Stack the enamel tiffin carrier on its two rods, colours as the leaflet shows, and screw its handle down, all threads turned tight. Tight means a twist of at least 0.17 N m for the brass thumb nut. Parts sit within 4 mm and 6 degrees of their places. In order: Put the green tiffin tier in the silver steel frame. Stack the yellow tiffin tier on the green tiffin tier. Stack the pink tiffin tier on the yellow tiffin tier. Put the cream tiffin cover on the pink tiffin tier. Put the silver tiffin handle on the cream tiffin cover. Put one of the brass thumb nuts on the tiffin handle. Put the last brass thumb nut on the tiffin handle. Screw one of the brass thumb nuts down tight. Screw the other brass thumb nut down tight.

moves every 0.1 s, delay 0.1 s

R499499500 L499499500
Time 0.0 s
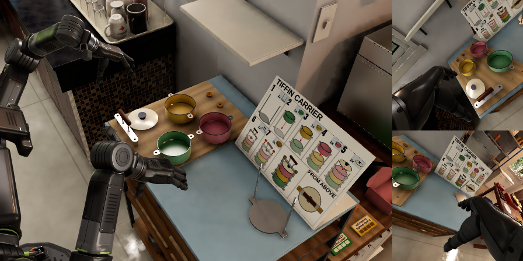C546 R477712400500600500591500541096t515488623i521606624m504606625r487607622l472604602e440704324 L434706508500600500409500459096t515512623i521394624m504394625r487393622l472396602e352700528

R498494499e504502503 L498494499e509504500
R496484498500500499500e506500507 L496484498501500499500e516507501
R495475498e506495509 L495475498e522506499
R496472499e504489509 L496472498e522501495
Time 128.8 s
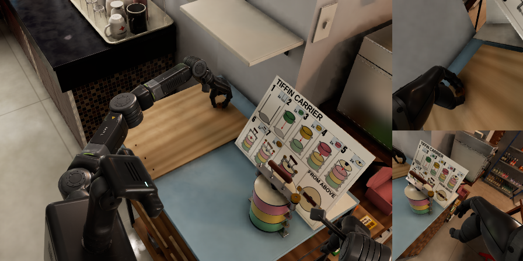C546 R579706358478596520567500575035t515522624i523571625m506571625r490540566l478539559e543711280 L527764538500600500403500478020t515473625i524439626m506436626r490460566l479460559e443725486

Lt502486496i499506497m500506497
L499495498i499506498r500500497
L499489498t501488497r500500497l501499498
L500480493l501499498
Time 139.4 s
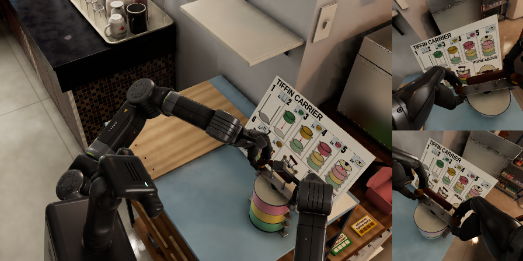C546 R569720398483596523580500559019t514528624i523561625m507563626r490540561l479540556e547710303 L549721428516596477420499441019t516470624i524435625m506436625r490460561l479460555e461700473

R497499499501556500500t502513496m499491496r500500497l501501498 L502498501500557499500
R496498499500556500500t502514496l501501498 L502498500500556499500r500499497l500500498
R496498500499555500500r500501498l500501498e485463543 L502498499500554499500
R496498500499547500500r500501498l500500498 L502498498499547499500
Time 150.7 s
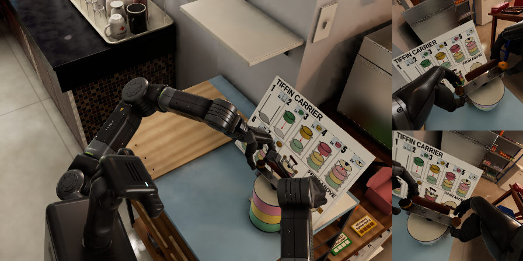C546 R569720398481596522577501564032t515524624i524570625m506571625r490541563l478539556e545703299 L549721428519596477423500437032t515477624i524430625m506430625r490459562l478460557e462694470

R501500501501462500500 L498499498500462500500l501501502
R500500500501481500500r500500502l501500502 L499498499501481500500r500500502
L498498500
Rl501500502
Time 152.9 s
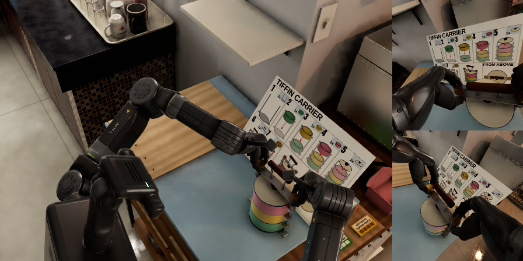C546 R570721397473596513543500590019t515530624i524563625m506564625r490540563l479539557e546708304 L549721427527596488457501410019t515470624i524436625m506436625r490459563l479461557e467690463

R499499499499525500500r500500497 L500499501499524500500
R498498498499543500500t501515496l500500498e496488486 L500499502499542500500r500500497l500500498
R497498498500552499500r500500497l500500498 L500498503500552500500i498508498r500500497l500500498
R497499499500554499500 L501498502500554500500
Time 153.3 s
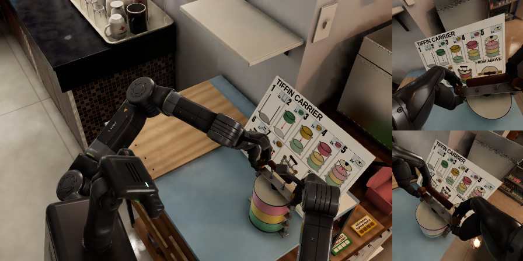C546 R570721397480596521574501567019t515530624i524562625m506564625r490540561l479540555e545704299 L549721427519596478426500433019t515470624i524437625m506436625r490459560l479461555e461696472

R497499499500554500500r500501497l500501498 L502498501500554499500e495527514
R497499500500553500500 L502498501500553499500r499499498l500499498
R497499500501554500500 L503498500500553499500
R497499500500554500500r499501499l500501498e486475550 L503498499499554500500
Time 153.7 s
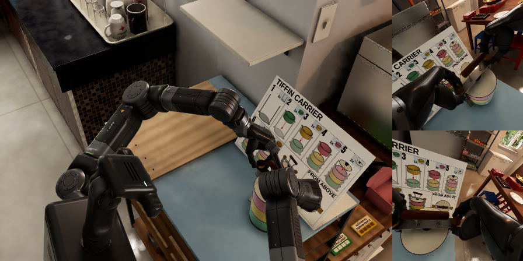C546 R569721398500596529600500499018t514530624i524562625m506564625r490541558l479541553e542694309 L549721428499596472400499501019t515470624i524436625m506436625r490459557l479460552e462707475

R497498500500542500500 L502498499499542499500
R498498500500521500500 L500498497499522499500m500506498r500498499l500499499
R499499499500506500500t504515495r500501499 Lt500486496m500504499
Lt500485496
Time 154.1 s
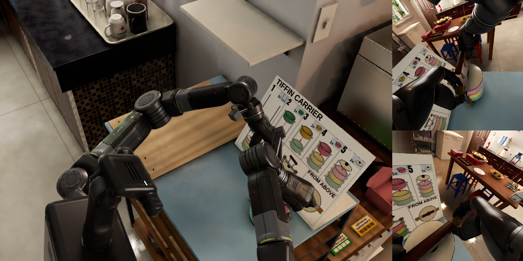C546 R569721398514595526589500454018t513530624i524562625m506564625r490542557l478542551e538689319 L550721428487596474411500546019t515471624i524436625m506437624r490458556l478459551e468710471

Lt501484496
Rt503511497i499495498m500495498e498497501 Lt501489497i499506498m500503499
Rt501503500i500499500m500498500 Lt500497500i500502500m500501500
R499498499500501501500t500499500i500501500m500501500e496494501 Lt500501500i500499500m500499500
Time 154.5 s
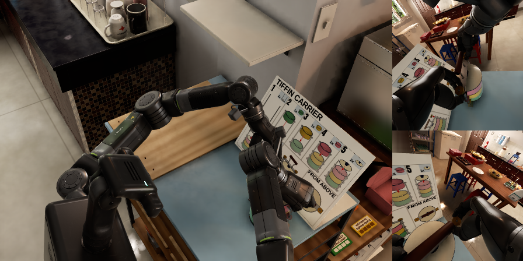C546 R569721398514596526589499454019t514530624i524562625m506564625r490542556l478542551e538688319 L549721428487596474411500546019t515471624i523436625m506437624r490457556l478459551e468710471

Rt500499500i500501500m500501500e496493501 L499499499500501500500t500501500i500499500
R499499499500496500500t500498500i500502500m500502500 L499499499500496500500t500501500i500498500m500498500
R500499499500478500500t500498500i500503500m500503500 L498499499500478500500t500502500i500497500m500497500
R501500498500459500500t500496500i500506500m500505500r500499502l500499501 L497500500500459501500t501504500i500495500m500495500r500501502l500501501e476489514
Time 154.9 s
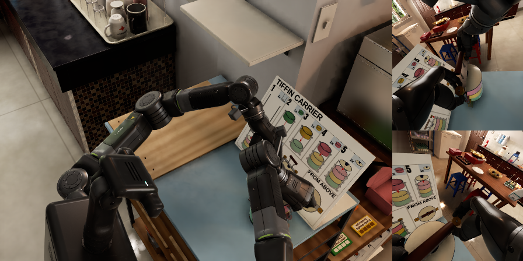C546 R569720398512596526591500458023t514527624i524564625m506566625r490542556l478542551e538686316 L550721428488596474409500542023t514473625i524435626m506435625r490457556l478459551e466709473

R501499498501449500500t501496500r500499504l500499504 L496499499500450500500t501504499r500503503l500501504
R501498498501447500500m501502500l500498506 L496498498500448500500t501502500r500502506l501502504
R502498498500447500500r500499506l501499505 L497499497500447500500t500501500m500498501r500500505l501501505e494472495
R502499499500448500500i499501500l500500502 L498499498500447500500r500500504l500500502
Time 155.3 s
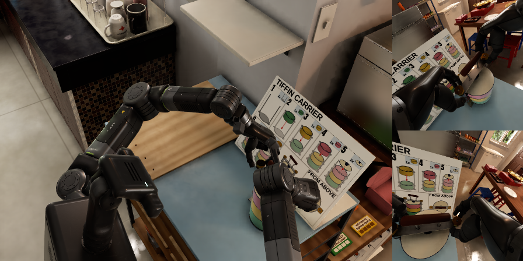C546 R569721398492596528597500525032t514523624i524569625m506571625r490541560l478540555e542696300 L549721428507596472403500475031t515477624i524430626m506431625r490459560l478460554e458701475

R502499500501448500500r500499505l500500502 L498499497500448500500l500500502
R502499501501447500500r500500502l500500502e511531510 L497499497500448500500r500500502l500500502e524472470
R501499501502455500500r500500502e510530521 L498499497500455500500r500500502
R499499500501473500500 L498498498501473500500r500500502
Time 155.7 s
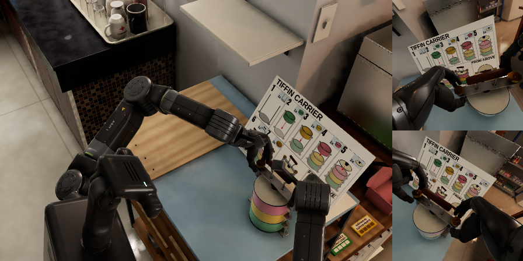C546 R570720398476596516557500582032t515523624i523570625m507570625r490540565l478540558e546707302 L549721427524596483443500418032t515477624i524430626m506430626r490459564l478460557e465690465

Rl501500501 Ll500500501
Lr500501501
R498499500500500500500 L498499500500500500500l501500501
Rl500499501 Lr500500501
